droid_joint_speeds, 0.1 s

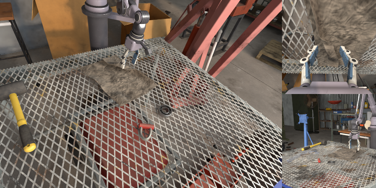R joints -47 41 163 -7 96 -7, 268 246 63, 1 -16 -99, 81 -58 10, 69. Camera 944 345 553, -70 -1 -72, -14 98 13

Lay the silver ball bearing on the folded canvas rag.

[-0.04, -0.04, -0.06, 0.00, 0.00, 0.04, 0.34]
